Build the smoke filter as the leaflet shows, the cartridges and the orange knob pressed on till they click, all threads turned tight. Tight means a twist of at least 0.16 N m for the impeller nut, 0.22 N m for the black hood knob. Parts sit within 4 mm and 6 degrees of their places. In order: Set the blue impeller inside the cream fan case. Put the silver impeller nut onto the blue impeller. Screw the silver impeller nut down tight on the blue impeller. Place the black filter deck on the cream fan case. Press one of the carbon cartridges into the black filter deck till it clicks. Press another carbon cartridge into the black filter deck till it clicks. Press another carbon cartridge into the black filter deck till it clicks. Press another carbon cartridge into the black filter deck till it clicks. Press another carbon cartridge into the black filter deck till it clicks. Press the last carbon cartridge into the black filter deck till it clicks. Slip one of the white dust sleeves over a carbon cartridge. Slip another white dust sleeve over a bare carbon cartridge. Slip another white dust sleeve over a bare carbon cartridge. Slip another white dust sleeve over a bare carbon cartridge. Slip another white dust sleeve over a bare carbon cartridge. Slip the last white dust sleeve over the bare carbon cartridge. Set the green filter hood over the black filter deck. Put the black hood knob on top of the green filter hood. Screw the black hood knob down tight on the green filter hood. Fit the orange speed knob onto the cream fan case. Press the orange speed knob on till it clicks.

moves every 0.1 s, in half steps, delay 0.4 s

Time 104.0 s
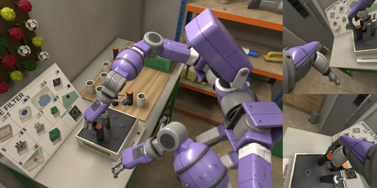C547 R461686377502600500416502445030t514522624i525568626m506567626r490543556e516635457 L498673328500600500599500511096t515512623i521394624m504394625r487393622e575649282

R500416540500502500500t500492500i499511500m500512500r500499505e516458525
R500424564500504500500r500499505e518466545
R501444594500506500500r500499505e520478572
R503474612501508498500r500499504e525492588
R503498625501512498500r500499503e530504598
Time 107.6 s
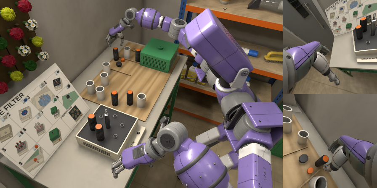C547 R465691544500600500400500491056t515511624i524582625m506582625r490540566e557649520 L498673328500600500599500511096t515512623i521394624m504394625r487393622e575649282

R498534499t500504500i500495500m500495500
R500528500t500504500i500495500m500495500
R500522500t500504500i500495500m500495500
R500512500t500504500i500495500m500495500
R500504500t500504500i500495500m500495500
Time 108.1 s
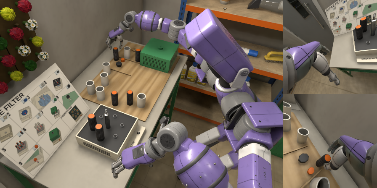C547 R465696544500600500400500492045t515517624i524576625m506576625r490540566e556650520 L498673328500600500599500511096t515512623i521394624m504394625r487393622e575649282

R500502500t500504500i500495500m500495500
Rt500504500i500495500m500495500
Rt500501500i500499500m500499500
Rt500510498i499495499m500496498r500500499
Rt501520495i499491497m500492496r500500497
